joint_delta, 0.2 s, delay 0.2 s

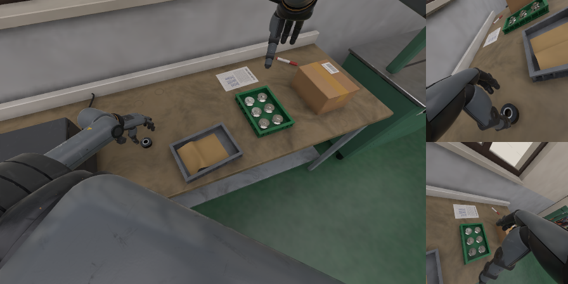R joints 93 36 -63 84 -117 87 -115, 583 65 1265, 0 0 -100, 100 0 0, 96, tips 17 -13 122, 29 106 123, 6 107 125, -18 107 121. L joints -35 51 7 114 54 -40 -8, 376 467 903, 0 0 -100, -99 16 0, 66, tips 17 -6 124, 27 -88 125, 6 -88 125, -16 -87 121. Torso joints 807. Camera 112 28 1546, 47 21 -86, 41 -91 0

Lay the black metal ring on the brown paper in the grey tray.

R500501500500500500500500i500500500m500500500r500500500 L521511482441553530437506t500504500i500498500m500497500r500496500
